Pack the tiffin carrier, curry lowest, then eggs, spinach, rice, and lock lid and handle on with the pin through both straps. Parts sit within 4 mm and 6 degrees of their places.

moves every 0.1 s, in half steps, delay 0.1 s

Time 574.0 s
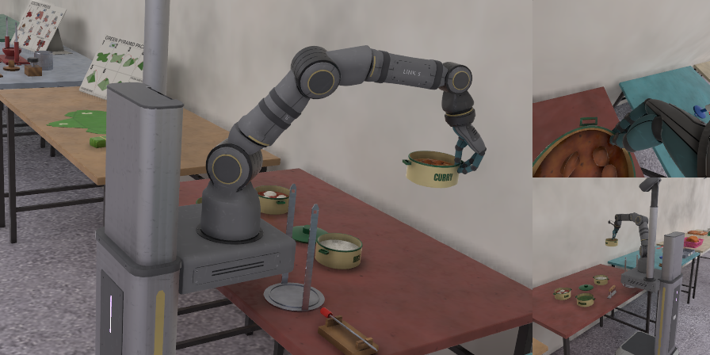C518 R621618670477590536586536463000t513534605i517543605m504545605e532570641

R462402509501450501500
R460404508501450501500
R457406511501450501500
R452408511501450501500
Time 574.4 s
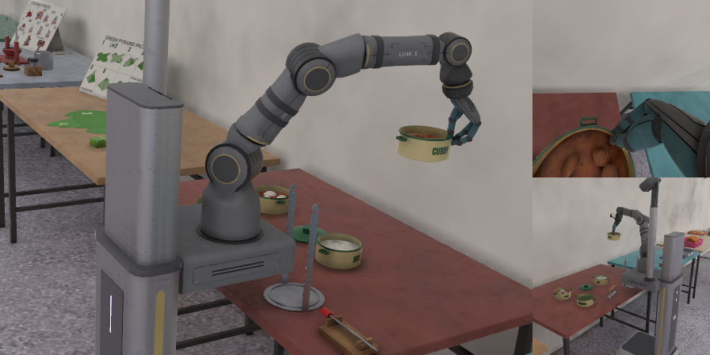C518 R614603671468590529592536489000t513534605i517543605m504544605e530569640

R447412512501450501500
R439420515501450501500
R432430516500450503500
R422448517500450503500e469484494
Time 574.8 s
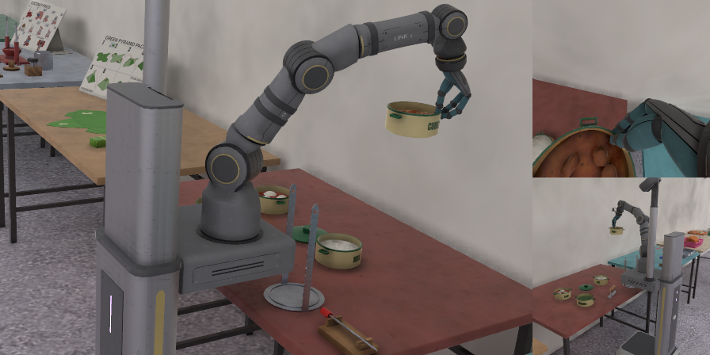C518 R605590673462590519592536515000t513534605i517543605m504545605e528567641

R416468517500450503500e455478494
R413496520500450503500e438472496
R415520519500450503500e429470505
R421544519500450503500e428472515
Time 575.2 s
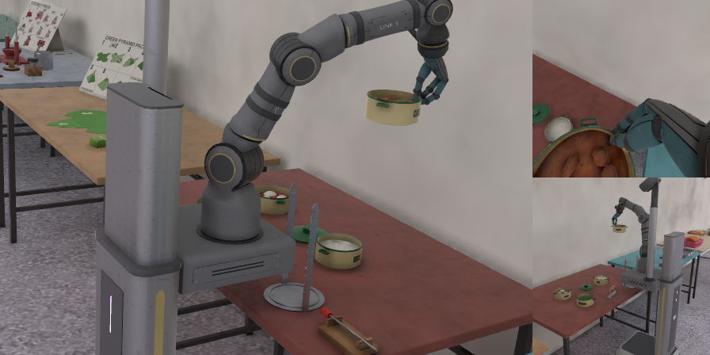C518 R591587676458590507584536540000t513534605i517543605m504545605e518563640

R428560517500452503500e432478522
R435574516500452503500
R442580515499452501500
R447586512499450501500
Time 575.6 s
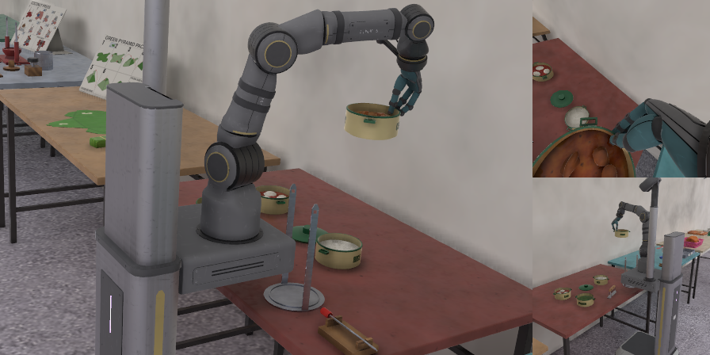C518 R580598678457590496570536561000t513534605i517543605m504545605e508559644

R452588511499450501500
R455592511500450503500
R459592509500450500500
R462586509500454500500
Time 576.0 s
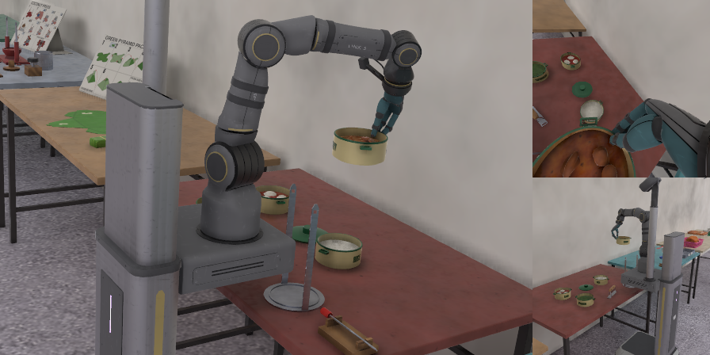C518 R572613680460590484550536579000t513534605i517543605m504545605e504559648

R467578507500458500500
R474558505499468501500
R483542503499478501500
R490522501499488501500
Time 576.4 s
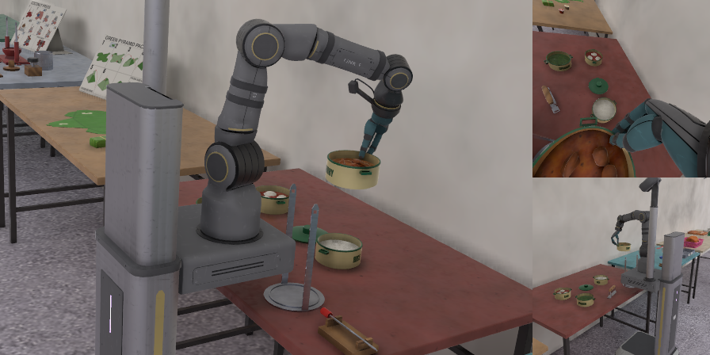C518 R567624680464590476534536587000t513534605i517543605m504545605e504559648

R496508501499494501500
R499500501
hold
hold
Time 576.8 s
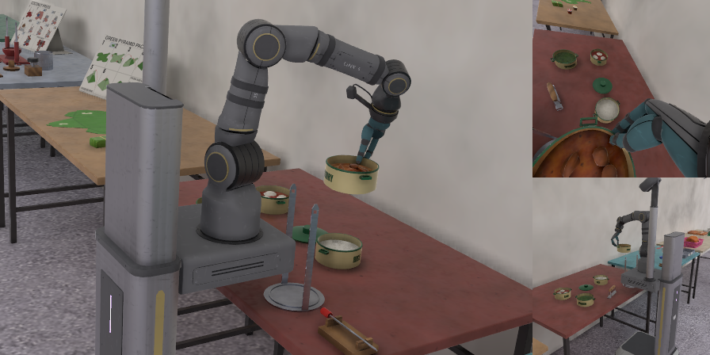C518 R567626681465590475531536588000t513534605i517543605m504545605e504559648

B496500500
B484500500
R499496499497500500500 B467500500
B454500500
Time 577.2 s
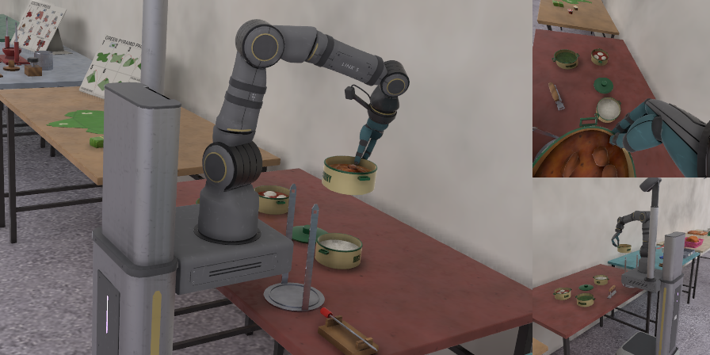C518 R562626678465590475531536588000t513534605i517543605m504545605e499559645

B448499501
B450499501
R503498500499500501500 B460500500
B476500500
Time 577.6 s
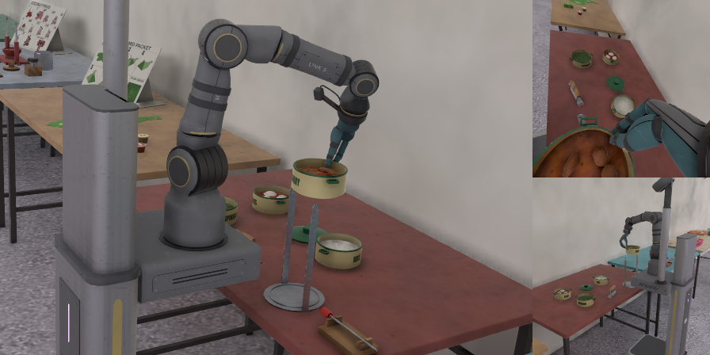C518 R544625666465590475531536588000t513534605i517543605m504545605e482559634

hold
hold
hold
hold
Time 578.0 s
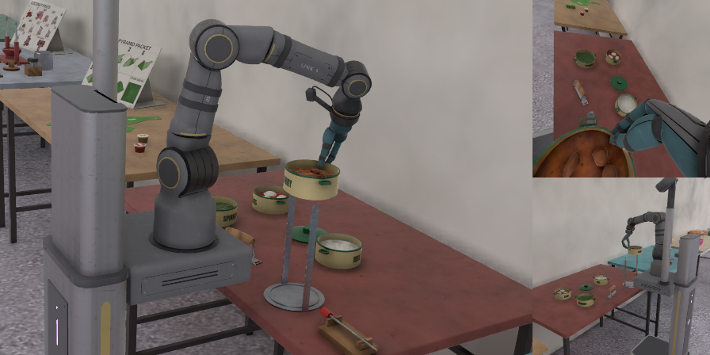C518 R543626666465590475531537588000t513534605i517543605m504545605e481559633

hold
hold
hold
hold
hold
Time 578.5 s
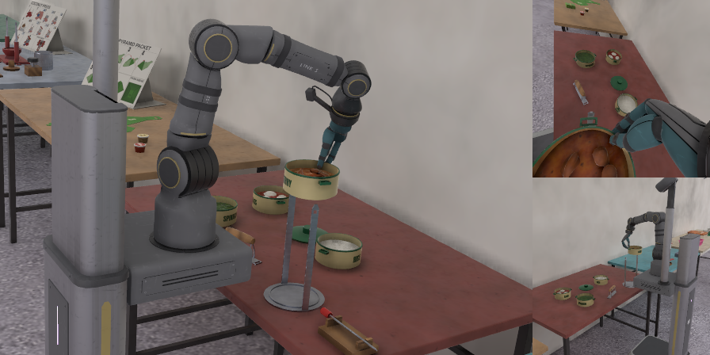C518 R543626665465590475531537588000t513534605i517543605m504545605e480559633

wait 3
R498498507
R497502517497502500500
R494506531
R492510541496504499500
R492522541
